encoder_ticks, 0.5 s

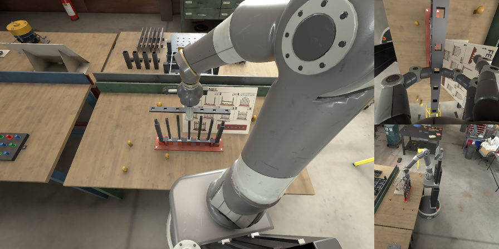R joints 49 8 60 130 -26 49 20, 454 54 349, 9 -2 -100, 97 -21 9, 17, tips 0 -21 158, 30 94 176, 0 19 161, -30 107 171. Torso joints 863. Base. Head -10 58. Camera 7 146 957, 52 -9 -85, -17 -98 0
2604,2136,2736,3532,1755,2602,2275,17,0,-21,158,30,94,176,0,19,161,-30,107,171,863,0,0,2048,1933,2709

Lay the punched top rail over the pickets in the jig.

2552,2185,2697,3558,1694,2551,2364,2,0,-4,148,30,95,176,0,-6,145,-30,109,170,863,0,0,2048,1933,2709
